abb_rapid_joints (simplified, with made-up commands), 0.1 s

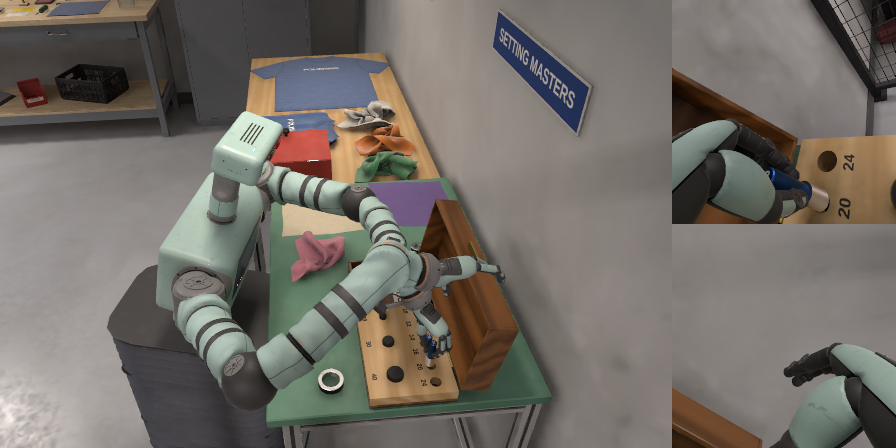R joints 104 78 -55 95 -118 60 -151, 657 -206 1164, 41 36 -84, 87 11 47, 81, tips 13 -10 103, 18 89 104, 3 90 105. L joints 113 10 -69 58 89 -82 71, 600 -183 940, -1 0 -100, -89 46 1, 7, tips 13 -31 104, 17 -51 105, 4 -50 105. Torso joints 142. Base. Camera 539 -955 1847, -14 79 -60, 99 16 -2
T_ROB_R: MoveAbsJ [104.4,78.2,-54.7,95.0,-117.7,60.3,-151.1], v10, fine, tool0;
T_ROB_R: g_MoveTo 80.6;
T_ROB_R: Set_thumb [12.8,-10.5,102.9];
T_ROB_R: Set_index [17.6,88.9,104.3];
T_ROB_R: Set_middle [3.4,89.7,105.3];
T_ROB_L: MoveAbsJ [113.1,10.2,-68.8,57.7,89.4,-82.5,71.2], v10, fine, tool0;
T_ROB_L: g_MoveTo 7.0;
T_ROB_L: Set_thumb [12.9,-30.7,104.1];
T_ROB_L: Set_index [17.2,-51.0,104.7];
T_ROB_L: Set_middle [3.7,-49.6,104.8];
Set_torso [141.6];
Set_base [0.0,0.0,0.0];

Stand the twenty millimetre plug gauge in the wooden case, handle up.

T_ROB_R: MoveAbsJ [104.3,78.3,-54.7,95.1,-117.6,60.3,-151.1], v10, fine, tool0;
T_ROB_R: Set_thumb [12.7,-10.3,103.0];
T_ROB_R: Set_index [17.6,89.1,104.6];
T_ROB_R: Set_middle [3.4,89.6,105.3];
T_ROB_L: MoveAbsJ [112.5,9.7,-68.8,56.2,88.2,-80.9,69.8], v80, fine, tool0;
T_ROB_L: g_MoveTo 0.0;
T_ROB_L: Set_thumb [12.9,-44.7,99.1];
T_ROB_L: Set_index [16.7,-41.1,101.1];
T_ROB_L: Set_middle [4.1,-43.6,102.1];
